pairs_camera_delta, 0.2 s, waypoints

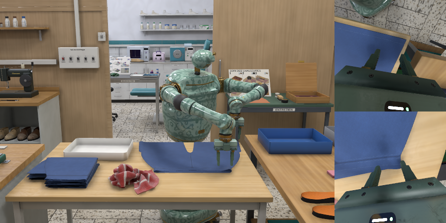R 293 262 1729, 1 99 17, 100 0 -2, 55. L 414 157 2123, -1 97 23, 100 1 -1, 55. Base. Camera 1490, -1 -97 -23

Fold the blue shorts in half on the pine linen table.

R: position x=-1 y=+27 z=+6 rotation rx=-0.1 ry=-0.1 rz=+0.0 | L: position x=+2 y=+37 z=+9 rotation rx=+0.0 ry=-0.3 rz=+0.3 | base forward=+0 left=+0 turn_left=+0.0
